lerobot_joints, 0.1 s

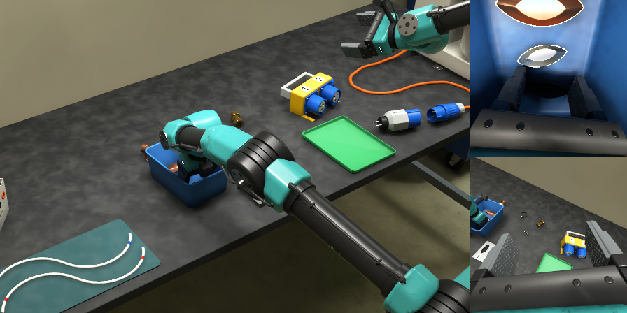R joints -8 9 116 14 -16 123, 632 -272 411, 93 18 -30, 30 -87 39, 94. L joints -3 70 50 157 -50 3, 836 78 28, 22 -4 -98, -21 -98 0, 61. Camera -374 1176 1309, 56 -58 -59, -70 -71 3
{"right_j1.pos": -7.9, "right_j2.pos": 9.3, "right_j3.pos": 116.4, "right_j4.pos": 13.7, "right_j5.pos": -15.7, "right_j6.pos": 123.0, "right_grip.pos": 100, "left_j1.pos": -3.3, "left_j2.pos": 70.5, "left_j3.pos": 49.9, "left_j4.pos": 156.6, "left_j5.pos": -50.0, "left_j6.pos": 2.8, "left_grip.pos": 65}

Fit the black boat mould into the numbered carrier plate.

{"right_j1.pos": -7.9, "right_j2.pos": 9.3, "right_j3.pos": 116.4, "right_j4.pos": 13.7, "right_j5.pos": -15.7, "right_j6.pos": 123.0, "right_grip.pos": 100, "left_j1.pos": -4.2, "left_j2.pos": 68.4, "left_j3.pos": 50.0, "left_j4.pos": 156.7, "left_j5.pos": -52.2, "left_j6.pos": 4.0, "left_grip.pos": 62}
